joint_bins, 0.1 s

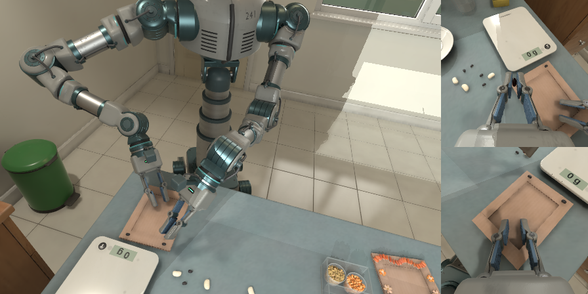R joints 45 69 -70 127 -156 45 54, 471 -245 22, 65 26 -71, 37 -93 0, 22. L joints 45 -20 -29 66 21 -64 159, 605 -220 73, 42 -62 -66, -83 -56 0, 8. Torso joints 291. Base. Camera 941 -207 624, -73 19 -66, 18 98 8

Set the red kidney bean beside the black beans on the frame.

128 128 128 128 128 128 128 59 132 127 119 118 136 136 127 18 128 128 128 128
